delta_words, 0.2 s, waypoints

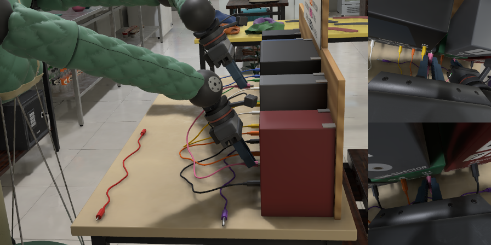R 124 507 1176, 48 87 -7, -14 0 -99, 11. L 125 352 1322, 50 86 -8, -15 0 -99, 11. Base. Camera 567, -2 32 95, 100 7 0

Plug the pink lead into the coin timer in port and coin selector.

R right 9 up 1 near 1 tipaway 0 close 11 L right 0 ccw 1 close 11 B500500500
